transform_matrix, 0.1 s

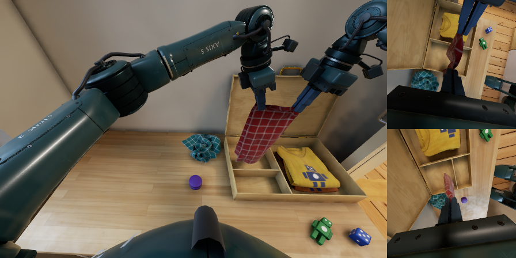R 492 -278 1084, -1 22 -98, -100 -5 0, 3. L 493 -169 1087, 2 -37 -93, -100 -5 0, 3. Base. Head 4 42. Camera 113 6 1320, 74 5 -67, 7 -100 0
right matrix: 0.049 -0.999 -0.013 0.492 -0.974 -0.051 0.221 -0.278 -0.221 0.002 -0.975 1.084; gripper: 0.003
left matrix: 0.041 -0.999 0.020 0.493 -0.927 -0.046 -0.372 -0.169 0.373 -0.003 -0.928 1.087; gripper: 0.003
base: 0.000 0.000 0.000
head: 0.070 0.732

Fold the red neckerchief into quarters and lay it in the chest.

right matrix: 0.050 -0.999 -0.013 0.493 -0.974 -0.051 0.219 -0.278 -0.220 0.002 -0.976 1.084; gripper: 0.006
left matrix: 0.041 -0.999 0.020 0.493 -0.926 -0.046 -0.374 -0.169 0.375 -0.004 -0.927 1.086; gripper: 0.005
head: 0.069 0.732
